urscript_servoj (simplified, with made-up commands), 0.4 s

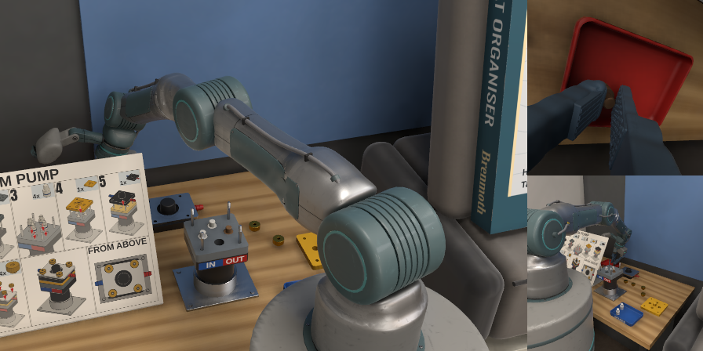R joints -20 86 37 25 54 2, 726 343 34, -3 35 -94, -7 93 35, 11. Torso joints 378. Base. Camera -619 366 1086, 77 -24 -59, -26 -96 5
servoj([-0.3487, 1.5065, 0.6394, 0.4343, 0.9376, 0.0262])
rq_move(225)
set_torso([0.378])
set_base([0.000, 0.000, 0.0000])

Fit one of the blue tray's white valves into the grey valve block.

servoj([-0.3514, 1.5018, 0.6411, 0.4332, 0.9395, 0.0302])
rq_move(205)
set_base([0.000, 0.000, 0.0004])
